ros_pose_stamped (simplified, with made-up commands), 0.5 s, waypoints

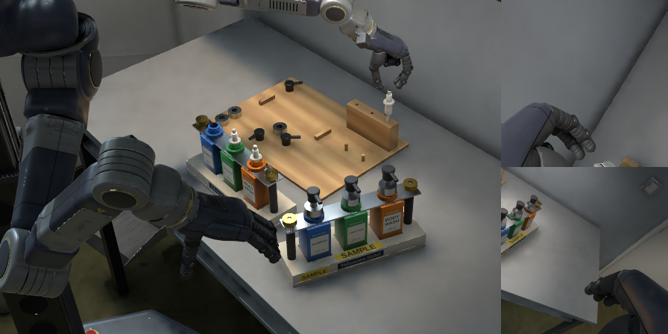R 270 -521 384, 0 0 -100, 98 20 0, 96, tips 15 -12 123, 21 106 124, 4 106 125, -13 107 122, -28 104 102. L 731 114 187, 0 0 -100, -100 4 0, 24, tips 15 -27 124, 24 -66 125, 6 -67 125, -10 -40 66, -21 -39 60. Base. Camera 212 -1287 1160, 10 77 -63, 98 -19 -7
right_pose: {position: {x: 0.2704, y: -0.5213, z: 0.3841}, orientation: {x: -0.634, y: -0.774, z: -0.001, w: 0.002}}
right_gripper: {position: 0.0960}
right_thumb: {thumb_x: 0.0149, thumb_y: -0.0121, thumb_z: 0.1231}
right_index: {index_x: 0.0211, index_y: 0.1057, index_z: 0.1242}
right_middle: {middle_x: 0.0040, middle_y: 0.1063, middle_z: 0.1253}
right_ring: {ring_x: -0.0125, ring_y: 0.1067, ring_z: 0.1216}
right_little: {little_x: -0.0281, little_y: 0.1044, little_z: 0.1022}
left_pose: {position: {x: 0.7314, y: 0.1144, z: 0.1866}, orientation: {x: -0.693, y: 0.721, z: -0.001, w: 0.001}}
left_gripper: {position: 0.0241}
left_thumb: {thumb_x: 0.0155, thumb_y: -0.0275, thumb_z: 0.1242}
left_index: {index_x: 0.0239, index_y: -0.0665, index_z: 0.1251}
left_middle: {middle_x: 0.0059, middle_y: -0.0666, middle_z: 0.1253}
left_ring: {ring_x: -0.0096, ring_y: -0.0398, ring_z: 0.0659}
left_little: {little_x: -0.0210, little_y: -0.0389, little_z: 0.0595}
base: {forward: 0.0000, left: 0.0000, turn_left: 0.000}

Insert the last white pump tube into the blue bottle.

right_pose: {position: {x: 0.2706, y: -0.5214, z: 0.3840}, orientation: {x: -0.634, y: -0.774, z: -0.001, w: 0.002}}
left_pose: {position: {x: 0.7325, y: 0.1148, z: 0.1519}, orientation: {x: -0.693, y: 0.721, z: -0.001, w: 0.001}}
left_gripper: {position: 0.0197}
left_thumb: {thumb_x: 0.0155, thumb_y: -0.0305, thumb_z: 0.1242}
left_index: {index_x: 0.0239, index_y: -0.0635, index_z: 0.1251}
left_middle: {middle_x: 0.0059, middle_y: -0.0626, middle_z: 0.1253}
left_ring: {ring_x: -0.0097, ring_y: -0.0402, ring_z: 0.0652}
left_little: {little_x: -0.0208, little_y: -0.0388, little_z: 0.0596}
base: {forward: -0.0001, left: 0.0000, turn_left: 0.000}
